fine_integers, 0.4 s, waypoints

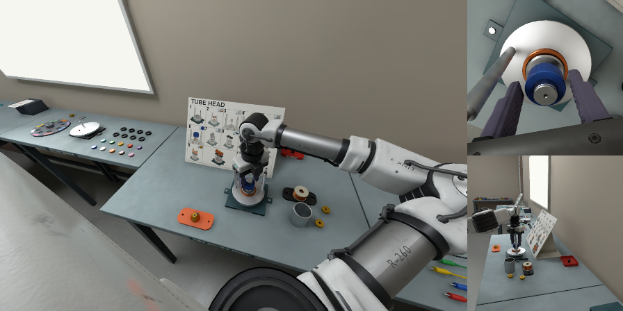R 581 158 94, 0 0 -100, 85 -53 0, 51. Base. Camera 243 39 544, 65 35 -68, 47 -88 0
58084,15799,9444,27479,15178,-77,5063,0,0,0

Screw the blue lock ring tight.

57805,15877,9477,17963,25727,-35,4962,-6,-7,0
